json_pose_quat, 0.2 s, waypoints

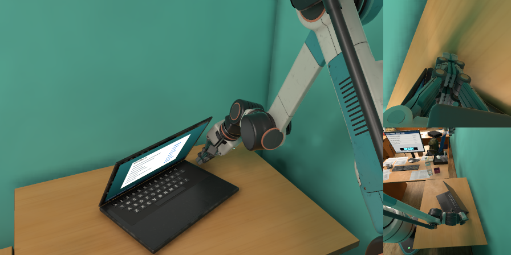R 515 -517 33, 55 -24 -80, -74 31 -60, 0. Camera 211 387 633, 32 -83 -46, -94 -35 -1
{"arm": {"position": [0.515, -0.517, 0.033], "rotation": [0.173, -0.525, 0.791, -0.264], "gripper": 0.000}}

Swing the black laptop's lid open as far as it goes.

{"arm": {"position": [0.519, -0.516, 0.026], "rotation": [0.180, -0.522, 0.787, -0.275]}}
